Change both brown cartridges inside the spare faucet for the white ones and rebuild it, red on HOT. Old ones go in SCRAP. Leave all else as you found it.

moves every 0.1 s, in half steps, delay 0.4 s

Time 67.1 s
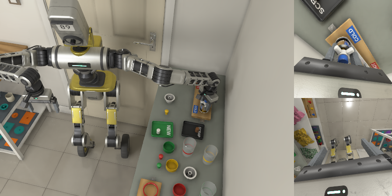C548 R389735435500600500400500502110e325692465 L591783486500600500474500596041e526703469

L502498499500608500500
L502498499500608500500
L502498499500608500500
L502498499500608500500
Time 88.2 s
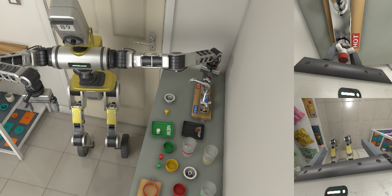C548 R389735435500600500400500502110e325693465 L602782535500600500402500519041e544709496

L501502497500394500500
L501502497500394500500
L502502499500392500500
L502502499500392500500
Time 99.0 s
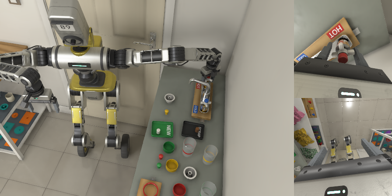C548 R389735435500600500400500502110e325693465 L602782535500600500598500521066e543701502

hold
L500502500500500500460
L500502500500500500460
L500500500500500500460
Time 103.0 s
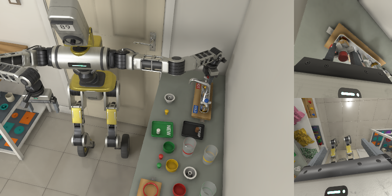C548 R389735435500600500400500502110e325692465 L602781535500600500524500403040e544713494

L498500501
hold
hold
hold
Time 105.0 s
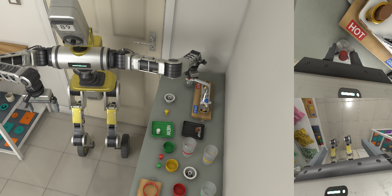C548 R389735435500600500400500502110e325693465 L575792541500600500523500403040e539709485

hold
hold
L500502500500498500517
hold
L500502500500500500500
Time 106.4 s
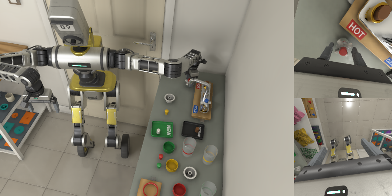C548 R389735435500600500400500502110e325693465 L575785541500600500524500403057e537708483

L592500481
L585512484
L561522487
L532530494
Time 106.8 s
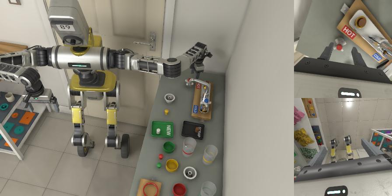C548 R389735435500600500400500502110e325693465 L585774538500600500524500403043e539708486

L511534498
L502530499
L500520500
hold
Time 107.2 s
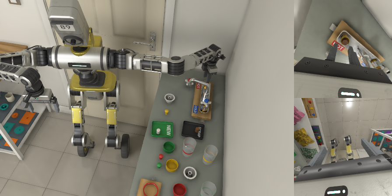C548 R389735435500600500400500502110e325693465 L601777535499600500524500403033e543713493

hold
hold
L500500500
hold
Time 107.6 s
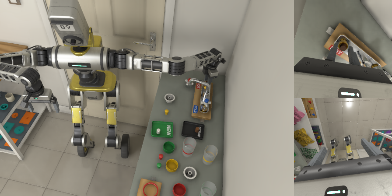C548 R389735435500600500400500502110e325693465 L602783535500600500524500403033e544714494

hold
hold
L502500499500500500466
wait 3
L500494500
L500480500
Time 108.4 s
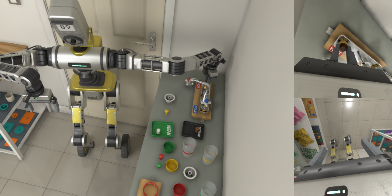C548 R389735435500600500400500502110e325693465 L602783535500600500524500403018e544714494

L500464500
L500452500
L500446496502502499500
L502442489500504500500
L508450469498508501500
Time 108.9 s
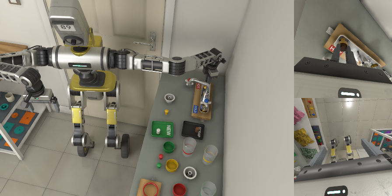C548 R390735435500600500400500502110e325693465 L602779535500600500524500403018e544713494

L516458440498512501500
L518466417500512500500
L517478404500514500500
L509488399500516500500
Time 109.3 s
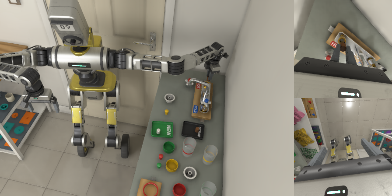C548 R389735435500600500400500502110e325692465 L603767530500600500519500402018e542710492

L504492398500514500500
L495496399500514500500
L483498399500516500500
L472498401500516500500
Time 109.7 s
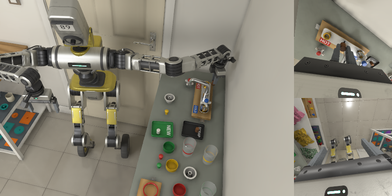C548 R389735435500600500400500502110e325693465 L606763509500600500508500400018e539708485

L463500405500514500500
L455502410498514501500
L446504416498514501500
L436510422500514500500e433490443
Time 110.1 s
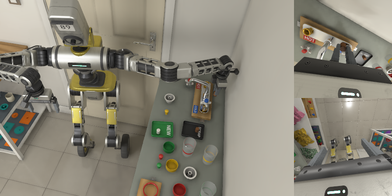C548 R389735435500600500400500502110e325693465 L603762489500600501498501400018e532708474

L429514427500516500500
L426520436500516500500
L426528443501514502500
L429540453501512502500
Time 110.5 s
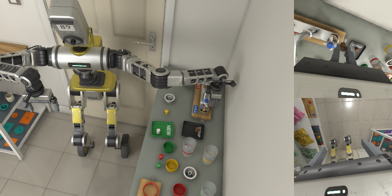C548 R389735435500600500400500502110e325692465 L589764468501600500486500401018e519706461

L439552463498512501500
L456554476498512501500
L477546486500510500500
L492532495
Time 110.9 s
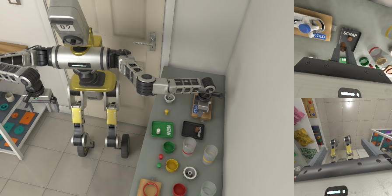C548 R389735435500600500400500502110e325692465 L574770458500600500476501403018e503708451

L499514498
hold
hold
hold
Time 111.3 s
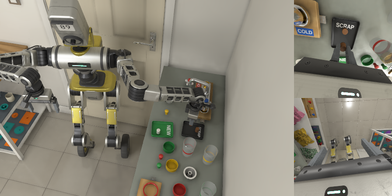C548 R389735435500600500400500502110e325692465 L568780454500600500470500405018e497712448

L500518500
L500536500
L500540500
L500534500
L500528500
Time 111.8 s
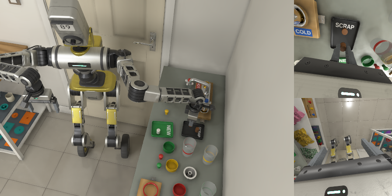C548 R389735435500600500400500502110e325692465 L568783454500600500470500405018e497713448

L500520500
L499512498
hold
hold
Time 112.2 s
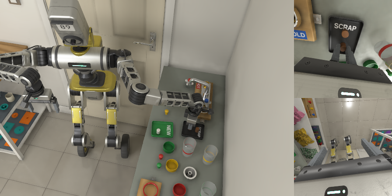C548 R389735435500600500400500502110e325692465 L568790454500600500470500405018e498717448

hold
L499504498500500500516
hold
L500502500
hold
L500486500
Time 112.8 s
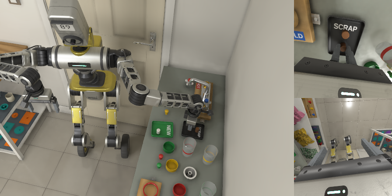C548 R389735435500600500400500502110e325692465 L568791454500600500470500405026e498718448

L500466500
L486452497
L463450495501502502500
L438460492
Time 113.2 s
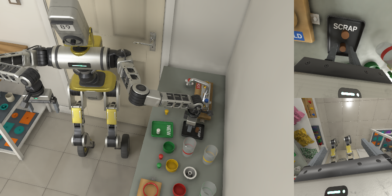C548 R389735435500600500400500502110e325692465 L568790454500600500470500405034e498717448

L414472488500502500500
L400482485e402476491
L396488486e397478499
L397494488
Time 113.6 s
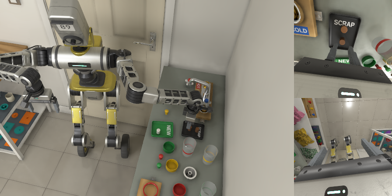C548 R389735435500600500400500502110e325692465 L563781453500600500469500405034e490711446

L400498488501502502500
L417504489
L442512492
L466516495
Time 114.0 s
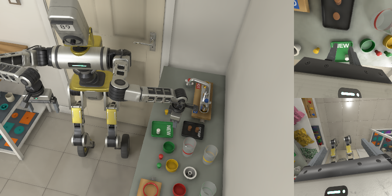C548 R389735435500600500400500502110e325693465 L541777450501600500469500405034e467707446

hold
hold
hold
hold
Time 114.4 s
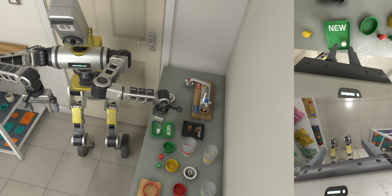C548 R389735435500600500400500502110e325693465 L524779448500600501468501405034e454708448

hold
L502520499
L503540498
L503544498500502500500
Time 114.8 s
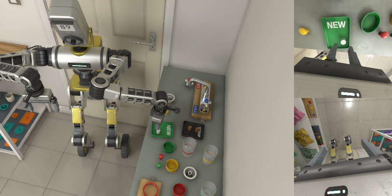C548 R389735435500600500400500502110e325693465 L524779448500600501468500405034e454708448

L502536499
L500528500
L500522500
L500512500
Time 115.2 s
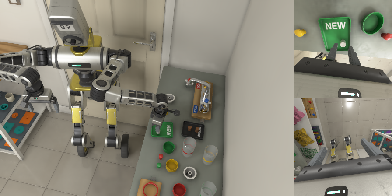C548 R389735435500600500400500502110e325693465 L525787448500600500467500406034e455712447

L500504500
L500500500
hold
hold
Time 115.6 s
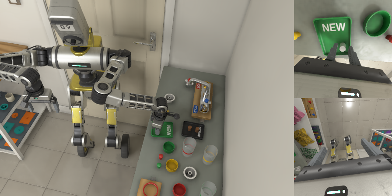C548 R389735435500600500400500502110e325693465 L525791448500600500467500406034e456715446

L500500500500500500466
hold
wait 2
L500486500
L500464500
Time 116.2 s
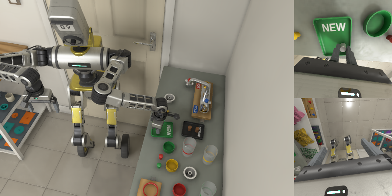C548 R389735435500600500400500502110e325693465 L525791448500600500467500406018e456715446

L502442503500498500500e495462508
L507428507500494500500
L514426517500492500500
L522430526500492500500
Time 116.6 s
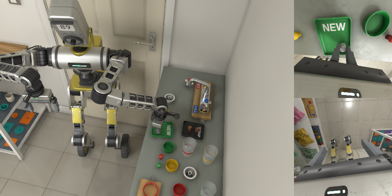C548 R389735435500600500400500502110e325693465 L525787448500600500467500406018e455713447

L533432536500492500500
L543434549500492500500
L552442559500492500500
L558448565500490500500e566460507
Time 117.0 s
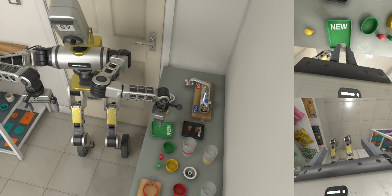C548 R389735435500600500400500502110e325693465 L528771451500600500472500404018e456704449

L563456569500490500500e573462510
L565462572500490500500e578468514
L565468572502490499500e580474518
L566474574502490499500
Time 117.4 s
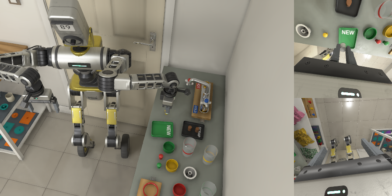C548 R389735435500600500400500502110e325693465 L540757466500600499480499402018e468696450

L567476576500492500500
L568480577500490500500
L568482577502490499500
L568486577502490499500
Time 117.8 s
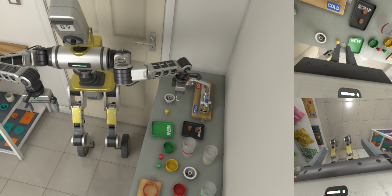C548 R389735435500600500400500502110e325692465 L553751480500600500486500401018e486689454

L568490577500490500500e578492552
L568494577499490498500e577496557
L568500577501490497500e574504560
L568508577502492499500
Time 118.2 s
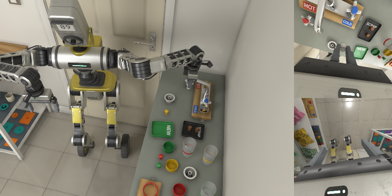C548 R389735435500600500400500502110e325693465 L570746499499600500494500400018e506687462

L564516573500492500500
L558524565499492498500
L550530556501492497500
L546538549502492499500
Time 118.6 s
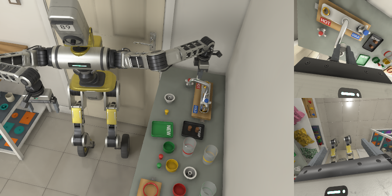C548 R389735435500600500400500502110e325693465 L584747514499600500500500400018e523688476

L540546543502492499500
L533556536499492498500
L524566527499494498500
L518576521500494500500
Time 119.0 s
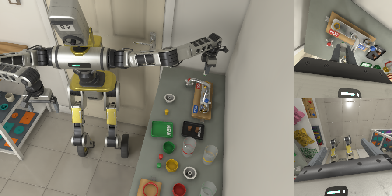C548 R389735435500600500400500502110e325693465 L596755528499600500507500400018e535694488

L513574513500492500500
L507558507
L501536502502498499500
L500514500
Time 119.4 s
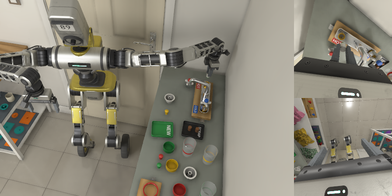C548 R389735435500600500400500502110e325693465 L601770534499600500513500401018e541702495

L500502500500498500500
hold
hold
L499514498
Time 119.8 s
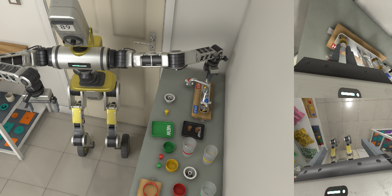C548 R389735435500600500400500502110e325693465 L602777535500600500515500401018e543705497

L498528501
L499532503
L499526498
L499514498
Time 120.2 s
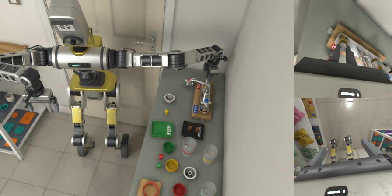C548 R389735435500600500400500502110e325693465 L602778535500600500515500401018e543706497

hold
hold
L498502501500500500516
hold
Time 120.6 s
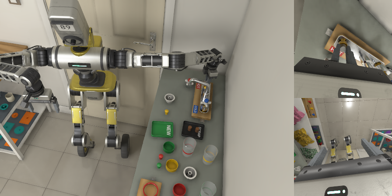C548 R389735435500600500400500502110e325693465 L602783535500600500515500401018e544707497

hold
hold
L502490499
L502470499
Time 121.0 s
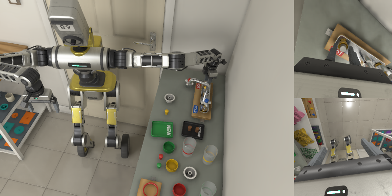C548 R389735435500600500400500502110e325693465 L602783535500600500515500401034e544707497

L491456501500500500524
L473456506
L450466511e479460475
L429480515
L415492519
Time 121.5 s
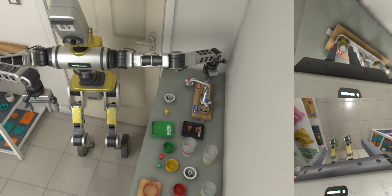C548 R389735435500600500400500502110e325693465 L602779535500600500515500401035e543705496

L415502519
L429512515
L452518510
L474516505
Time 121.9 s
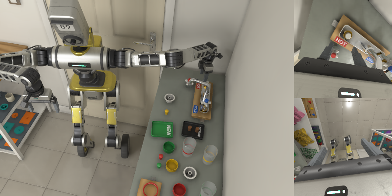C548 R389735435500600500400500502110e325692465 L589773538500600500515500401058e537697490

hold
L498502501
hold
hold
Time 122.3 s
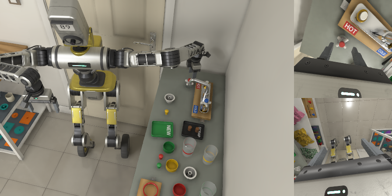C548 R389735435500600500400500502110e325692465 L575776541500600500515500401058e535694487

hold
L503520501
L503542501498498501500
L502556499
L502558499
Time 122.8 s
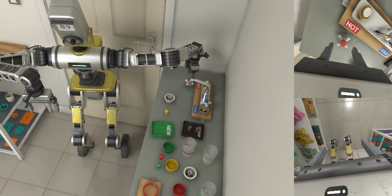C548 R389735435500600500400500502110e325692465 L575776541500600500515500401058e535694487

L500548500
L500536500
L500528500
L500522500
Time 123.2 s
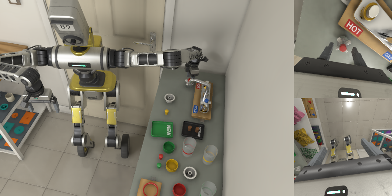C548 R389735435500600500400500502110e325692465 L575787541499600500516500401058e538698490

hold
L500502500
hold
hold
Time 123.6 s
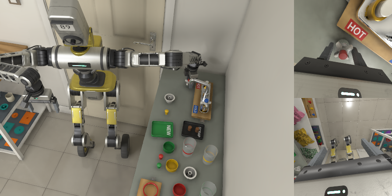C548 R389735435500600500400500502110e325692465 L575794541499600500516500401058e539700491

hold
L499500498500500500460
L499500498500500500460
L502500499500500500460
L500500500500500500490
L500490500500500500490
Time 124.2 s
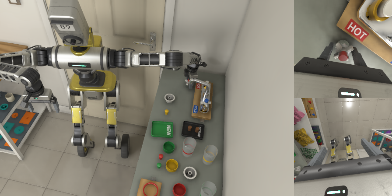C548 R389735435500600500400500502110e325692465 L575794541500600500516500401047e539700491

L500470500500498500490
L515448498500496500500
L538434492500492500500
L559434488500488500500
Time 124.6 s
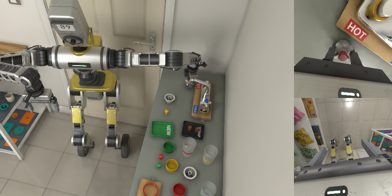C548 R389735435500600500400500502110e325692465 L575793540499600500516500401041e539700491

L574440486500488500500
L580452484500488500500
L580466484500488500500
L565486487501490497500
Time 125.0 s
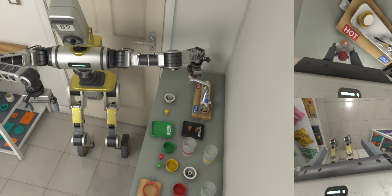C548 R389735435500600500400500502110e325692465 L583780539500600499522500402041e538699489

L541508490501494497500
L520516494
hold
hold
